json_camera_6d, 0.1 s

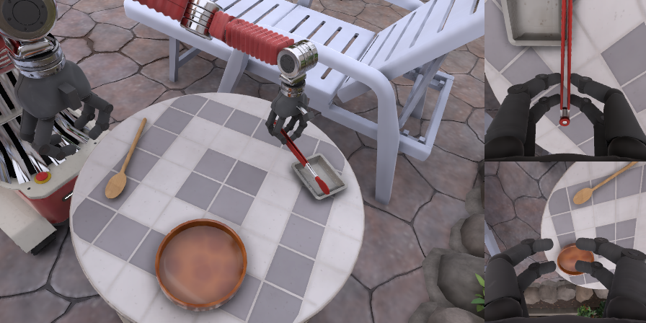R -280 -36 548, -9 62 78, 59 -60 55, 28, tips 18 -23 131, 18 21 131, -18 21 131, -18 -21 131. L 120 -73 922, -4 70 71, -89 30 -34, 7, tips 18 12 144, 18 -12 144, -18 -12 144, -18 12 145. Camera 1092, 8 -62 -78
{"right": {"position": [-0.280, -0.036, 0.548], "rotation": [-0.806, -0.503, 0.313, 0.586, -0.599, 0.545], "gripper": 0.028, "thumb": [0.018, -0.023, 0.131], "index": [0.018, 0.021, 0.131], "middle": [-0.018, 0.021, 0.131], "ring": [-0.018, -0.021, 0.131]}, "left": {"position": [0.120, -0.073, 0.922], "rotation": [0.456, 0.646, -0.612, -0.889, 0.303, -0.344], "gripper": 0.007, "thumb": [0.018, 0.012, 0.144], "index": [0.018, -0.012, 0.144], "middle": [-0.018, -0.012, 0.144], "ring": [-0.018, 0.012, 0.145]}}

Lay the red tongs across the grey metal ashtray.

{"right": {"position": [-0.280, -0.036, 0.548], "rotation": [-0.806, -0.503, 0.312, 0.586, -0.600, 0.545], "gripper": 0.028, "thumb": [0.018, -0.023, 0.130], "index": [0.018, 0.021, 0.131], "middle": [-0.018, 0.021, 0.131], "ring": [-0.018, -0.021, 0.131]}, "left": {"position": [0.149, -0.049, 0.916], "rotation": [0.552, 0.596, -0.583, -0.833, 0.381, -0.400], "gripper": 0.000, "thumb": [0.018, -0.008, 0.133], "index": [0.018, 0.016, 0.128], "middle": [-0.018, 0.023, 0.123], "ring": [-0.018, -0.023, 0.122]}}
